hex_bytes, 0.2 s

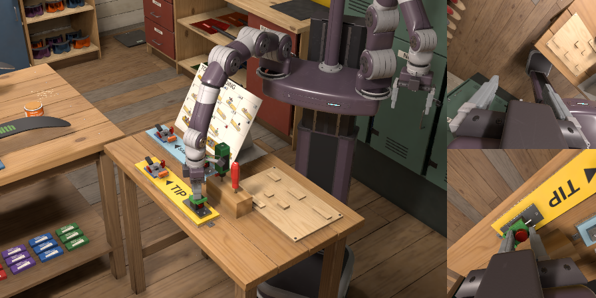R -91 1267 1656, 0 100 0, -15 0 99, 33. L 598 918 1651, 1 100 0, -92 0 39, 94. Base. Camera 1346, 0 55 84, 100 0 0

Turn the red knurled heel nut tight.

8068027FF8008007D9DA0800800800800800800000800800800
